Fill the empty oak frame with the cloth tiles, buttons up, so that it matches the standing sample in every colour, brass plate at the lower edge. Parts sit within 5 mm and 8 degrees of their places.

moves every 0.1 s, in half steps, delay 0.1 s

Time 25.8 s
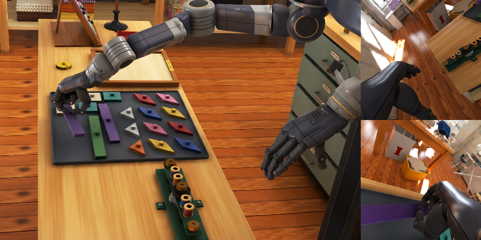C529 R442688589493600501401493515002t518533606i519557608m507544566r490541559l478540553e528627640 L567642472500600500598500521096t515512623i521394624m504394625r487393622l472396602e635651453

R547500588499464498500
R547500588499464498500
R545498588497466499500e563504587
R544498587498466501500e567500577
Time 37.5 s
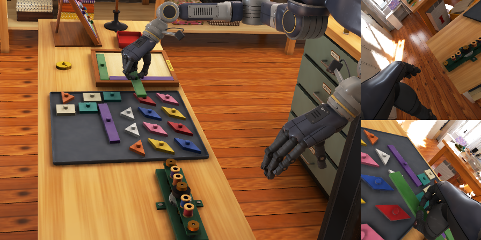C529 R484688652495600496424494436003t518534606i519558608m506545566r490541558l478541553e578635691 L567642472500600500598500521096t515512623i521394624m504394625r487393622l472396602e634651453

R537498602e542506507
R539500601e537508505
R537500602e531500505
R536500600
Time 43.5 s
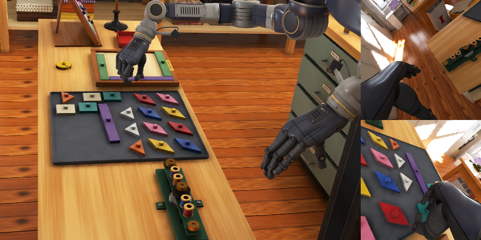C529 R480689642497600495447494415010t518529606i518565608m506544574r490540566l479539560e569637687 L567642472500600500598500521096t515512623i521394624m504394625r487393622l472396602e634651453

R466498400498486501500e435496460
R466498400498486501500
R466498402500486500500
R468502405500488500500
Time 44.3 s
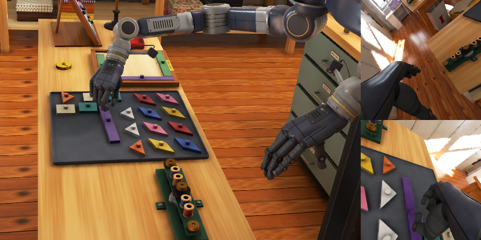C529 R466693603498600495465494406010t518529606i518565608m506544574r490540566l479539560e543637666 L567642472500600500598500521096t515512623i521394624m504394625r487393622l472396602e634651453

R501518497
hold
R503498501
hold
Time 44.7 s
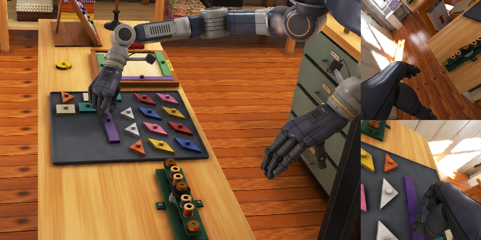C529 R466696602498600494468494406010t518529606i518565608m506544574r490540566l479539560e542639663 L567642472500600500598500521096t515512623i521394624m504394625r487393622l472396602e635651453

R501502502
R501514502
R500526500
R502526499
R503518501
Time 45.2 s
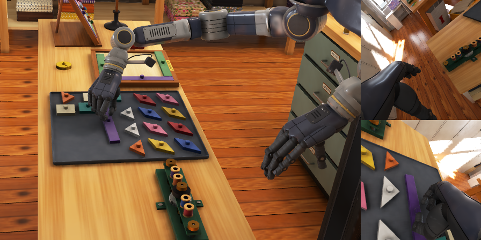C529 R466700602498600494468494406010t518529606i518565608m506544574r490540566l479539560e542642662 L567642472500600500598500521096t515512623i521394624m504394625r487393622l472396602e634651453

R503508501
hold
hold
Rt500504500i501496500
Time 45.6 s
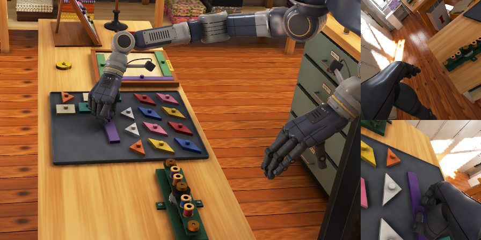C529 R466702602498600494468494406010t517529606i518565608m506544574r490540566l479539560e542642662 L567642472500600500598500521096t515512623i521394624m504394625r487393622l472396602e634651453

Ri501495500
hold
Rt500503501i500495500
Rt500497501i500495500
Ri500497500
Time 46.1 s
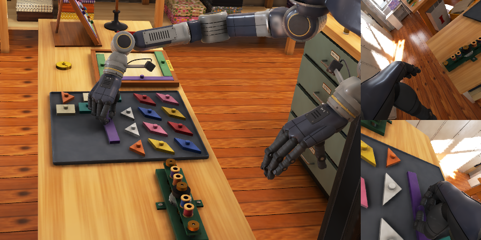C529 R466702603498600494468494406003t517533606i518559608m506544574r490540566l479539560e542642662 L567642472500600500598500521096t515512623i521394624m504394625r487393622l472396602e634651453

Rt500500499i500499498r500500499l500500499
Rt500503499i500499498m500500497r500500497l500500497
R501498504
R501486502t501503499i501497499m500500497r500500497
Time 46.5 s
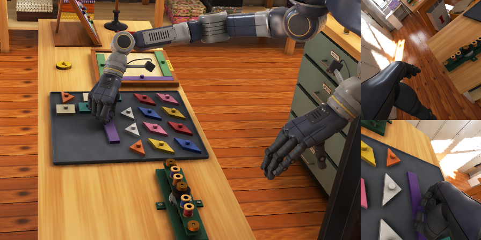C529 R466702602498600494468494406004t517532605i518558607m506544574r490540565l479539559e542642662 L567642472500600500598500521096t515512623i521394624m504394625r487393622l472396602e634651453

R501468502m500500497r500500497l501501497
R502448508500506500500m500500497e504472520
R505436522500514500500i500496499m500500497r500500497e510464532
R505446555500526500500m500500497r500501498l500501498e528470548
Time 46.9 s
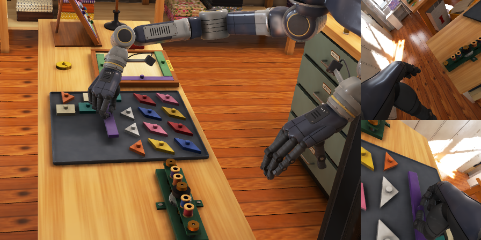C529 R466696603498600494466494406002t518534605i519558608m506544569r490540561l479540555e542639664 L567642472500600500598500521096t515512623i521394624m504394625r487393622l472396602e634651453

R505466589500534500500e543482556
R506484605500536500500e551494553
R506494609500536500500t499502499m500500499r500501499e551496547
R506500609500536500500e551496542
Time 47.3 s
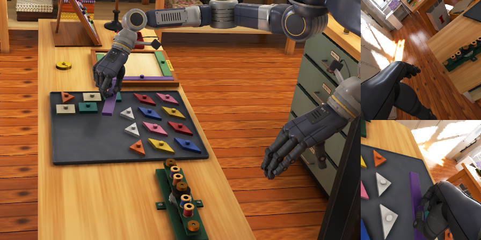C529 R466688620496600495445494416002t518534606i518558608m506544566r490541559l479541553e551635676 L567642472500600500598500521096t515512623i521394624m504394625r487393622l472396602e634651453

R506500609500536500500e550496537
R507498607500536500500e546494532
R506498609500536500500e542494526
R506498609500536500500e536494522
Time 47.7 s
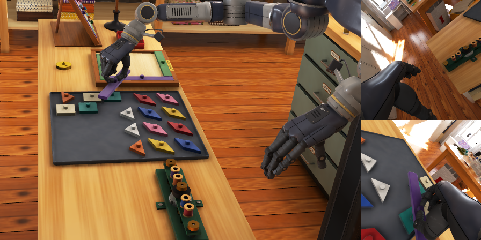C529 R467688644495600496424494435002t518534606i518558608m506544566r490541559l479541553e562634684 L567642472500600500598500521096t515512623i521394624m504394625r487393622l472396602e634651453

R506498609500536500500e533492519
R507500609502536499500e530492516
R506500609502536499500e523494512
R505498608500536500500e519496508
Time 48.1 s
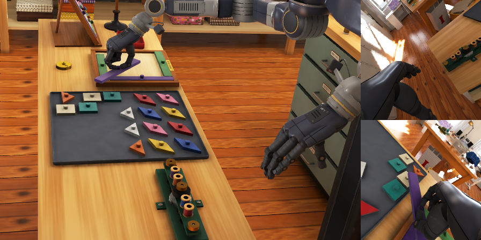C529 R468688668495600497409494458002t518534606i518558608m506544566r490541559l479541553e570632689 L567642472500600500598500521096t515512623i521394624m504394625r487393622l472396602e634651453

R505496608501536502500e515492508
R505498608503536501500e508490506
R507500609502536499500e501494502
R507498609500536500500e496494499
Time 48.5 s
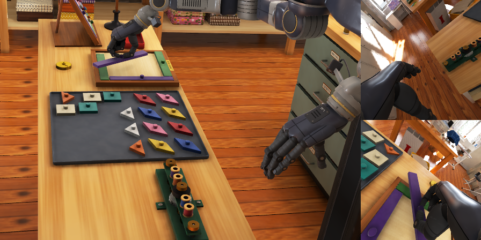C529 R469688693494600499401494484002t518534606i518558608m506544566r490541559l479541553e574631690 L567642472500600500598500521096t515512623i521394624m504394625r487393622l472396602e634651453

R505496608500536500500e488492495
R504498606500536500500e479492492
R504502599503536501500
R506512584503536501500
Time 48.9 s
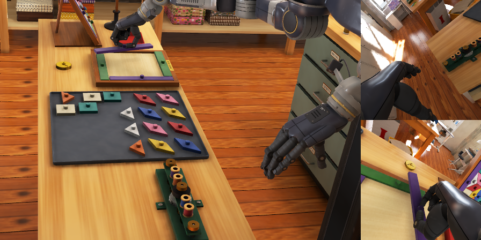C529 R470688717494600500401494512002t518534606i518558608m506544566r490541559l479541553e571630690 L567642472500600500598500521096t515512623i521394624m504394625r487393622l472396602e634651453

R504522564502536499500
R503528537502528499500
R500528515503516501500
R501516502501508502500
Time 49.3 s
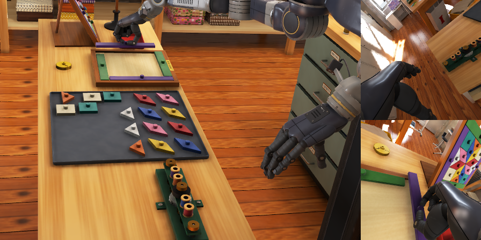C529 R470692731495600502407494536002t518534606i518558608m506544566r490541559l479541553e566631687 L567642472500600500598500521096t515512623i521394624m504394625r487393622l472396602e634651453

hold
hold
hold
R501500491502496499500
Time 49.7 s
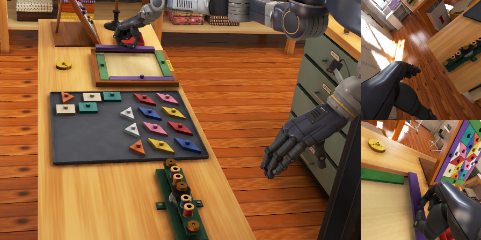C529 R470695732494600502408494539002t518534606i518558608m506544566r490541559l479541553e566632687 L567642472500600500598500521096t515512623i521394624m504394625r487393622l472396602e634651453

R501502485502492499500
R503502489501494504500
R503502495498498507500
R502504499498500507500
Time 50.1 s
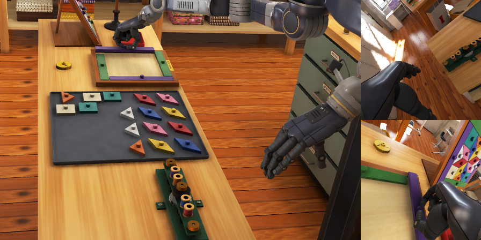C529 R470695730493600503407493536002t518534606i518558608m506544566r490541559l479541553e567633687 L567642472500600500598500521096t515512623i521394624m504394625r487393622l472396602e634651453

R503506501
R503508501499500503500
R503506501
R505502503
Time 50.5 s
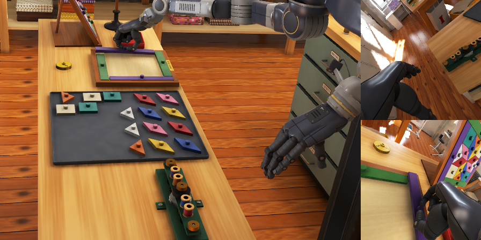C529 R470697730490599502407490536002t518534606i518558608m506544566r490541559l479541553e568635687 L567642472500600500598500521096t515512623i521394624m504394625r487393622l472396602e634651453

R508500506
R508500506
R503502503
R500504500502500499500
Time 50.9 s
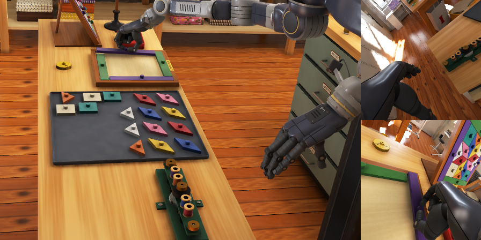C529 R471698731490599502407490536002t518534606i518558608m506544566r490541559l479541553e568636687 L567642472500600500598500521096t515512623i521394624m504394625r487393622l472396602e634651453

R499504498501500497500
R500504500500500494500
R500504500502500493500
R499502498
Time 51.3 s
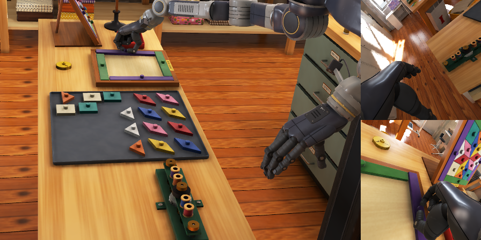C529 R471700732492600502407492536002t518534606i518558608m506544566r490541559l479541553e566636686 L567642472500600500598500521096t515512623i521394624m504394625r487393622l472396602e634651453

R500500500
hold
hold
hold
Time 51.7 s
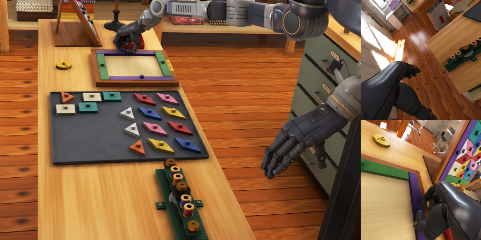C529 R470700732494600503407493536002t518534606i519558608m506544566r490541559l479541553e564636685 L567642472500600500598500521096t515512623i521394624m504394625r487393622l472396602e634651453

Rt500501500i501498499
Rt500500501i500499500
Rt500498500i500502500
Rt500497501i499503500
Rt500497500
R502500499
R502494499t500496500i500503500
R502482499t500496500
R500466494t500498500i500503500m500500502r500500501l500500501e506476511
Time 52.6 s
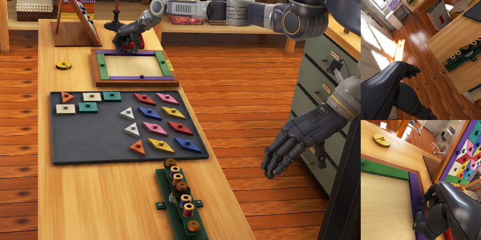C529 R470700732494600503407493536007t518530606i518562608m506544566r490541559l479541553e564635685 L567642472500600500598500521096t515512623i521394624m504394625r487393622l472396602e634651453

R496450482500502500500t500501500m500500505r500500502l500498503
R487452460m500500506
R474466431500502500500m500500506r500500502l501498503
R463482411500504500500r500500502l500500502
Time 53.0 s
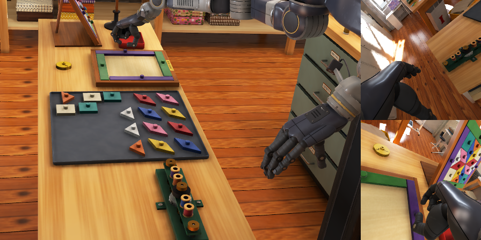C529 R468691727494600503407493537010t518529606i518565608m506544570r490541561l478539556e567629688 L567642472500600500598500521096t515512623i521394624m504394625r487393622l472396602e634651453

R461492403l501500502e475468493
R460496401499502498500i500500499m500500501r500500502
R462498401498504501500r500500502l500500502
R462498401498504501500
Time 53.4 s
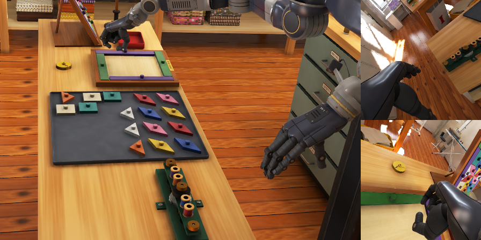C529 R460689707495600503408494539009t518530606i518565608m506544574r490541563l479539558e563623686 L567642472500600500598500521096t515512623i521394624m504394625r487393622l472396602e634651453

R463496403500504500500r499500502
R461498403e451484465
R461500403500502500500r500499501e452488461
R460498401500504500500r500499501e447496454
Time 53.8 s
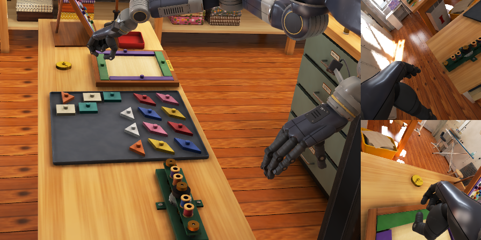C529 R451689686495600503409494541009t518530606i518565607m506544574r490541565l478539559e554620681 L567642472500600500598500521096t515512623i521394624m504394625r487393622l472396602e634651453

R463496403e446498450
R463498403498502501500e449496445
R461498403498504501500
R461498403500504500500
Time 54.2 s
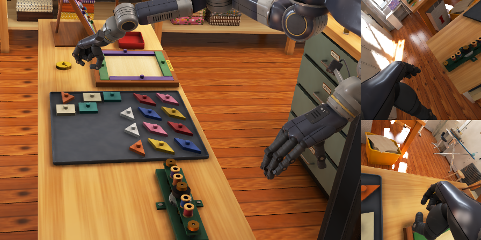C529 R442689664495600503410494543009t518530606i518565607m506544574r490540566l478539559e543618670 L567642472500600500598500521096t515512623i521394624m504394625r487393622l472396602e634651453

R463500405
R467508416500502500500
R474520433500504500500
R483528453
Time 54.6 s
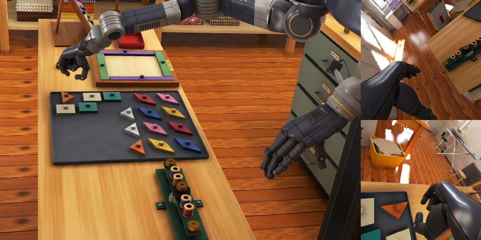C529 R433690644495600503411494545009t518530606i518565607m506544574r490540566l478539559e533621655 L567642472500600500598500521096t515512623i521394624m504394625r487393622l472396602e635651453

R493530477501502502500
R500524494
R502512499
hold
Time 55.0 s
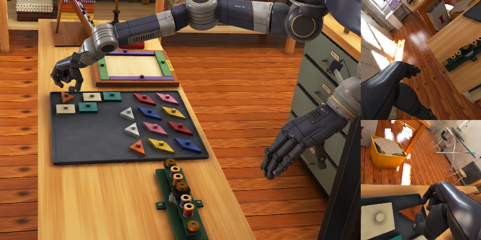C529 R431696637495600503412494547009t518530606i518565607m506544574r490540566l478539559e530626647 L567642472500600500598500521096t515512623i521394624m504394625r487393622l472396602e635651453

hold
hold
R502510499
R502522499
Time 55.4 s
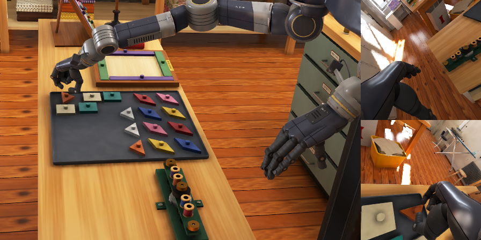C529 R431698637495600503412494547009t518530606i518565607m506544574r490540566l478539559e530627646 L567642472500600500598500521096t515512623i521394624m504394625r487393622l472396602e635651453

R502524499
R503518501
R503510501
R503502501
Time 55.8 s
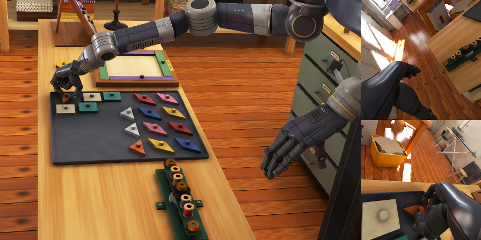C529 R431702637495600503412494547009t518530606i518565607m506544574r490540566l478539559e530629645 L567642472500600500598500521096t515512623i521394624m504394625r487393622l472396602e635651453

hold
Rt500504500i500496500
hold
Ri500495500
Rt500503500i501495500
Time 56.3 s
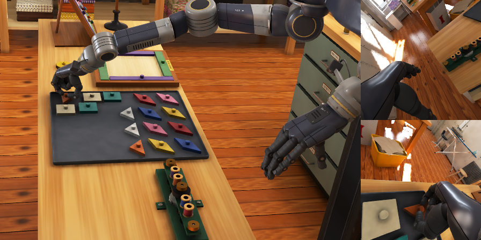C529 R431702637495600503412494547004t518533606i518561608m506544574r490540566l478539559e530629645 L567642472500600500598500521096t515512623i521394624m504394625r487393622l472396602e635651453

Rt500497500i501495500
Rt500497500i500499500
Rt500500499i500499498m500500499r500500499
Rt500504499i500499499m500500497r500500497l501501497
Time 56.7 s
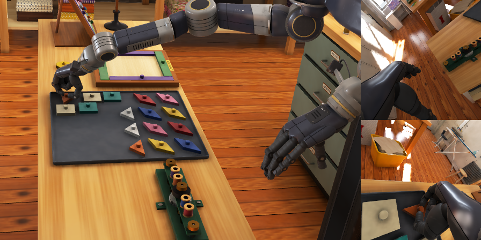C529 R431702637495600503412494547005t518531606i518558608m506544574r490540566l478539559e530629645 L567642472500600500598500521096t515512623i521394624m504394625r487393622l472396602e635651453

R503496501i500497499
R503484501m500500497r500500497e498486501
R503470503m500500497r500500497l500500498
R507450510t501503499i501496498m500500497l500500498
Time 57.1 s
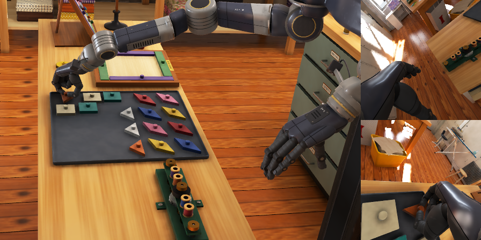C529 R431700637495600503412494547002t517533606i518558608m506544571r490540563l479540557e530628645 L567642472500600500598500521096t515512623i521394624m504394625r487393622l472396602e635651453

R514442523500502500500m500500497r500500497l500500498
R526454557t500503499m500500497r500501498l501501498
R539474584500502500500e533474571
R544488599e540480573
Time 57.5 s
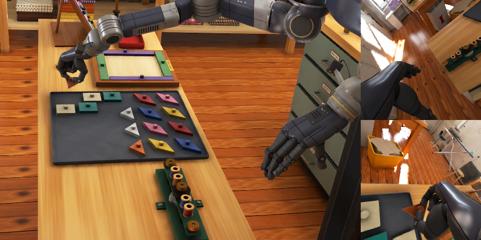C529 R434690646494600504412493548002t518534606i519558608m506544567r490540560l479540554e533621654 L567642472500600500598500521096t515512623i521394624m504394625r487393622l472396602e634651453

R545498601497502499500m500501499r500501499l500501499e545492568
R544500599497504499500e547498561
R546498599e550496558
R546498599500502500500e546498551
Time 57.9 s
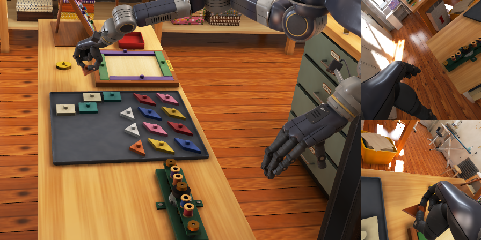C529 R444689668495600503413494550003t517534606i519558608m506545565r490541559l479541553e543618670 L567642472500600500598500521096t515512623i521394624m504394625r487393622l472396602e634651453

R546498599e548500546
R544498597500502500500e546506540
R542502594500504500500e542508533
R538508580e535508524
